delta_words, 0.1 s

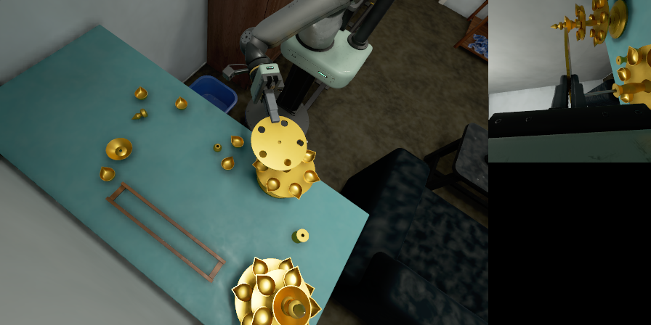R 151 523 343, 23 12 -96, -4 99 12, 4. Camera 808, 13 91 39, 99 -15 0

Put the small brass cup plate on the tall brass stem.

R right 39 up 1 away 4 tipnear 1 ccw 7 close 4
